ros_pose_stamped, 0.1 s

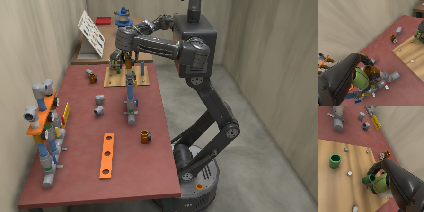R 425 -410 827, 0 1 -100, 65 76 1, 22, tips 16 30 124, 23 66 125, 6 67 125, -10 40 65, -21 39 59. L 342 -104 1025, -1 1 -100, -100 2 1, 49, tips 14 -16 124, 24 -79 125, 7 -82 126, -10 -43 56, -22 -41 51. Base. Camera 331 1327 1702, -9 -82 -57, -100 10 2
right_pose: {position: {x: 0.4252, y: -0.4097, z: 0.8273}, orientation: {x: -0.348, y: -0.938, z: -0.003, w: 0.000}}
right_gripper: {position: 0.0216}
right_thumb: {thumb_x: 0.0156, thumb_y: 0.0297, thumb_z: 0.1236}
right_index: {index_x: 0.0234, index_y: 0.0660, index_z: 0.1250}
right_middle: {middle_x: 0.0060, middle_y: 0.0668, middle_z: 0.1248}
right_ring: {ring_x: -0.0100, ring_y: 0.0403, ring_z: 0.0655}
right_little: {little_x: -0.0215, little_y: 0.0395, little_z: 0.0591}
left_pose: {position: {x: 0.3417, y: -0.1038, z: 1.0253}, orientation: {x: 0.699, y: -0.716, z: -0.009, w: 0.001}}
left_gripper: {position: 0.0491}
left_thumb: {thumb_x: 0.0144, thumb_y: -0.0162, thumb_z: 0.1243}
left_index: {index_x: 0.0244, index_y: -0.0788, index_z: 0.1255}
left_middle: {middle_x: 0.0068, middle_y: -0.0817, middle_z: 0.1255}
left_ring: {ring_x: -0.0104, ring_y: -0.0430, ring_z: 0.0558}
left_little: {little_x: -0.0218, little_y: -0.0413, little_z: 0.0512}
base: {forward: 0.0000, left: 0.0000, turn_left: 0.000}

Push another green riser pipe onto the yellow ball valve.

right_pose: {position: {x: 0.4256, y: -0.4098, z: 0.8288}, orientation: {x: -0.348, y: -0.938, z: -0.003, w: 0.000}}
right_gripper: {position: 0.0062}
right_thumb: {thumb_x: 0.0166, thumb_y: 0.0448, thumb_z: 0.1186}
right_index: {index_x: 0.0224, index_y: 0.0580, index_z: 0.1230}
right_middle: {middle_x: 0.0060, middle_y: 0.0588, middle_z: 0.1218}
right_ring: {ring_x: -0.0100, ring_y: 0.0403, ring_z: 0.0635}
right_little: {little_x: -0.0215, little_y: 0.0395, little_z: 0.0571}
left_pose: {position: {x: 0.3422, y: -0.1041, z: 1.0283}, orientation: {x: 0.699, y: -0.715, z: -0.009, w: 0.002}}
left_gripper: {position: 0.0594}
left_thumb: {thumb_x: 0.0144, thumb_y: -0.0092, thumb_z: 0.1243}
left_index: {index_x: 0.0244, index_y: -0.0848, index_z: 0.1255}
left_middle: {middle_x: 0.0068, middle_y: -0.0848, middle_z: 0.1255}
left_ring: {ring_x: -0.0094, ring_y: -0.0400, ring_z: 0.0588}
left_little: {little_x: -0.0218, little_y: -0.0403, little_z: 0.0552}
base: {forward: -0.0002, left: 0.0000, turn_left: 0.000}
